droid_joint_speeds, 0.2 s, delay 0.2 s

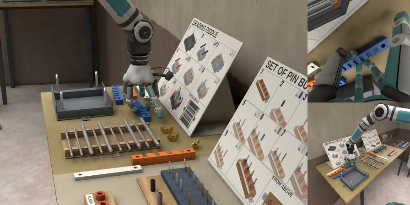R joints -8 71 69 0 40 -166, 692 86 17, 0 0 -100, -99 10 0, 21, tips 0 -19 146, 108 -35 134, 10 15 146, -10 15 146, -108 -35 133. Torso joints 861. Base. Camera 173 -1369 578, 34 88 -33, 93 -37 -1

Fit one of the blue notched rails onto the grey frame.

[0.00, -0.25, 0.17, 0.00, 0.09, 0.00, 0.96, 0.000, 0.000, 0.000, -0.009, 0.003, 0.008, 0.000, 0.000, 0.000, 0.000, 0.000, 0.000, 0.018, 0.006, 0.009, 0.000, 0.000, 0.000, 0.00]
